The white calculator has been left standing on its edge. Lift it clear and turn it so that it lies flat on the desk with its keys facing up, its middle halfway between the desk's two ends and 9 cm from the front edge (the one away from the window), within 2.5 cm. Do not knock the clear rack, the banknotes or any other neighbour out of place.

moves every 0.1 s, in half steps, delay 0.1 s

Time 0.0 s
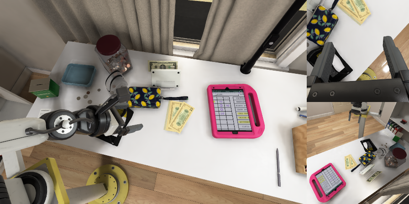C567 R479608286557575533556494417068

hold
R510502513498502501500
R522508533496506505500
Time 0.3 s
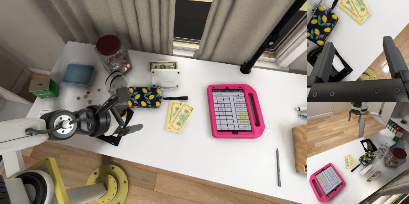C567 R479608286557576533556494417068

R535516556496512508500
R545522574494516509500
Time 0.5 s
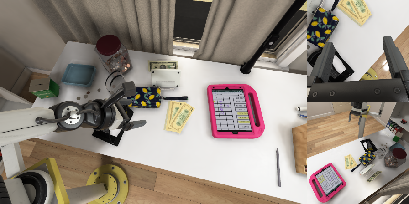C567 R482609291556577530554494416068

R548528584493518508500
R547534585492520506500
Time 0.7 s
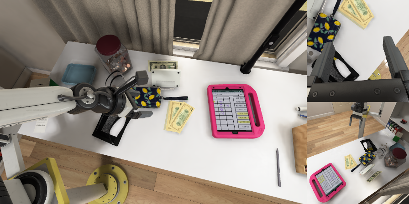C567 R488612299555580525549494413068

R542538586492520503500
R541542587494520502500
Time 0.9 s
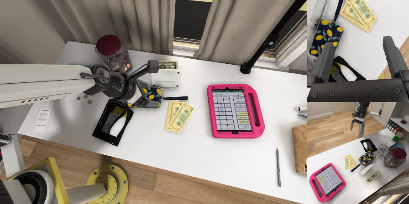C567 R492615308555582519542492410068

R538544587494520499500
R534548585494520499500
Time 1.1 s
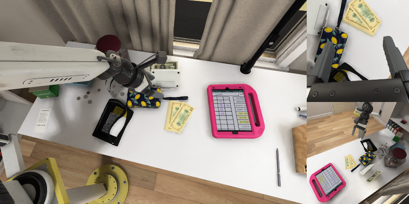C567 R497620317555582513536490407068

R528552584496520498500
R525554584498520497500
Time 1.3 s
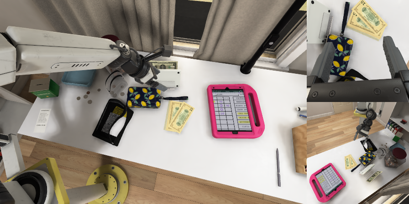C567 R500625326556582507528488405068

R523556583496520495500
R521560582496520495500
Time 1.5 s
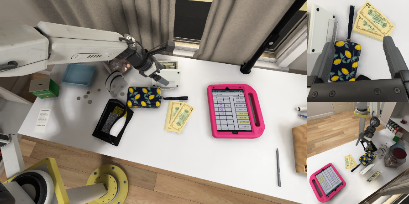C567 R503631335558582501521487403068

R519564581498520494500
R515566579500520493500
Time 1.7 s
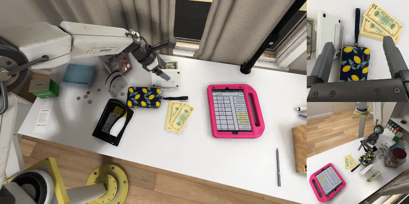C567 R505638343559581496514485402068

R508566574500518493500
R503564568500516493500
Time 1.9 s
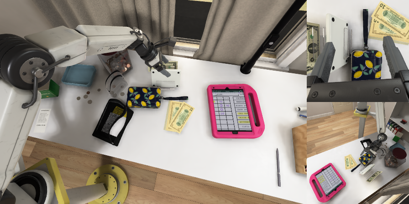C567 R506645351561579491506484401068

R500558560500514493500
R498550547501512492500
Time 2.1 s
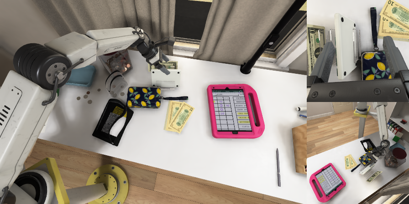C567 R507652358562578487500484401068

R498536531501510494500
R499516516
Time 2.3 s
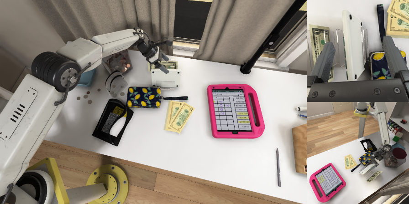C567 R506657362563576484495484401068

hold
R500498500
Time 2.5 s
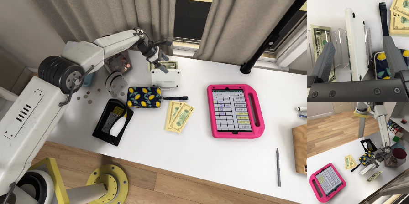C567 R506658363563576483494484402068

R500500500
R502502499502500499497
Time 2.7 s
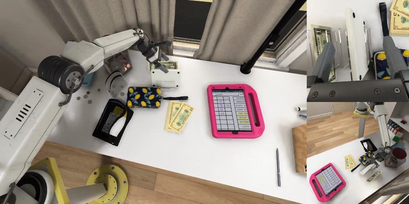C567 R506658363563576483494484402068

R513516498
R527534492
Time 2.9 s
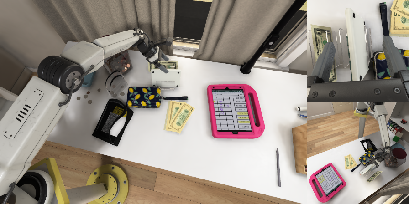C567 R506658363564575484494484401065

R534546489
R533544490
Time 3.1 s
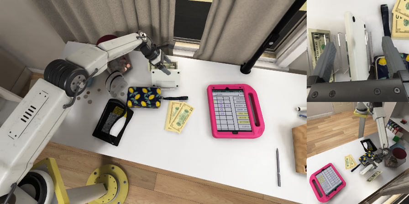C567 R510662362564575484494484401065

R527536492
R521528494
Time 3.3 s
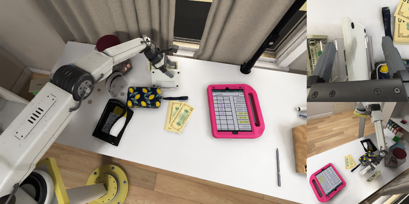C567 R513667361564575484494484401065

R519524496
R515520496
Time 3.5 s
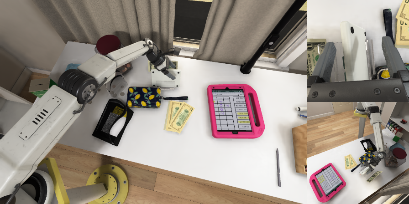C567 R515670361564575484494484401065

R508514497
hold
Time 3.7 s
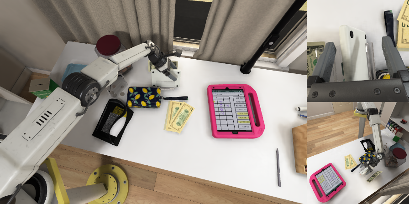C567 R517672360564575484494484401065

hold
R500500500501500502460
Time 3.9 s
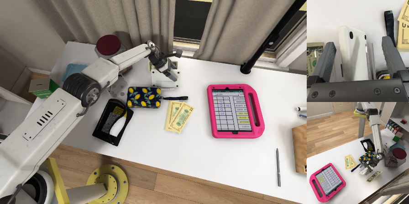C567 R517672360564575484494484401065

R500500500501500502460
R500500500500500500460
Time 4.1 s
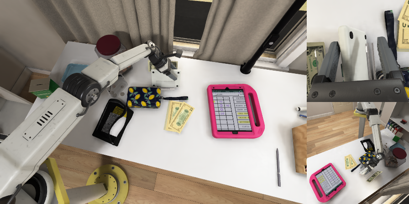C567 R517672360563576484494485401041

R500500500500500500469
hold
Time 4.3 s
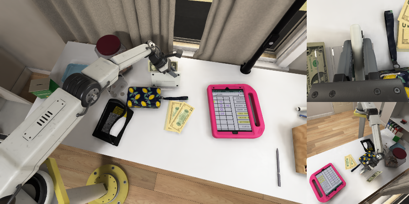C567 R517672360563576484494485401014

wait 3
R500484503
R499468506
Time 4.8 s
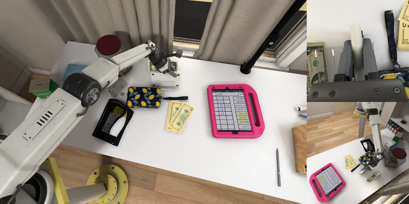C567 R517672360563576484494485401014

R500448507503500500500
R501436504506500501500
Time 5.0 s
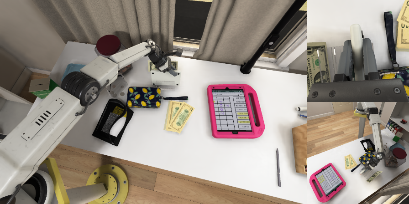C567 R517669361563576484494485401014

R501432502512500499500
R499440498514500499500
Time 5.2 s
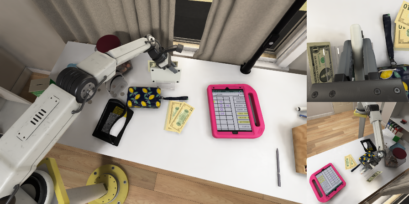C567 R517663361563576486494487401014

R499462498
hold
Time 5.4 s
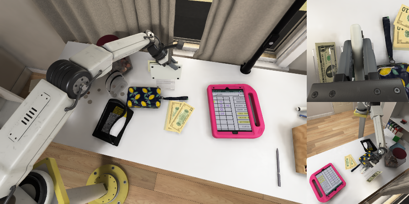C567 R517656361564576490494492401014

hold
hold
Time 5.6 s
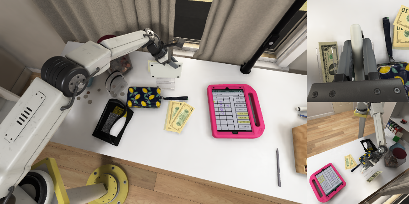C567 R517654361564577491494493400014

R508498477508498507500
R515496454514498515500
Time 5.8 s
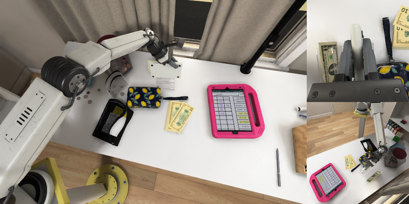C567 R517655361563577491494493400014

R521494429521498522500
R522496416527498522500
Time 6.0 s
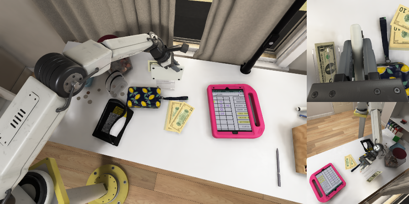C567 R519654355559581497495499400014

R520500407532500519500
R516504405533500518500
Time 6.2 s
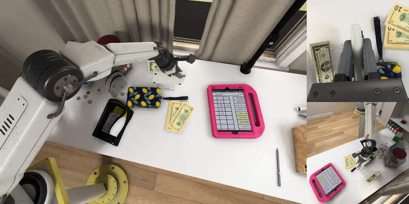C567 R521654345552585506495510401014

R512506403535502514500
R511506402536504511500
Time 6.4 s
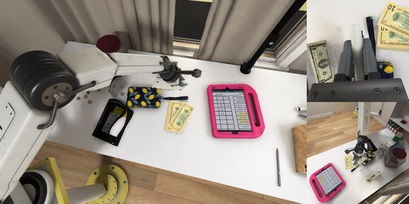C567 R522654335547586517494522403014

R505510401536504505500
R505510401537506500500
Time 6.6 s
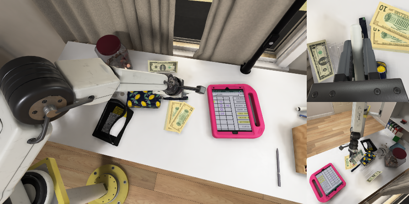C567 R523655325545585527492534406014

R501514402538508497500
R499514403535510494500
